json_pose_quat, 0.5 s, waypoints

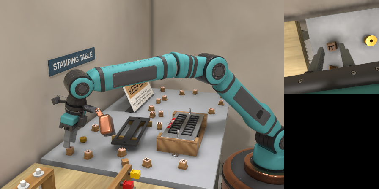R 991 441 49, 22 -5 -97, -22 -98 0, 37. Camera 715 1428 527, 1 -96 -29, -100 -1 -1
{"arm": {"position": [0.991, 0.441, 0.049], "rotation": [0.014, 0.987, -0.109, 0.113], "gripper": 0.037}}

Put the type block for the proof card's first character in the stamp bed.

{"arm": {"position": [0.991, 0.441, 0.027], "rotation": [0.013, 0.987, -0.109, 0.121]}}
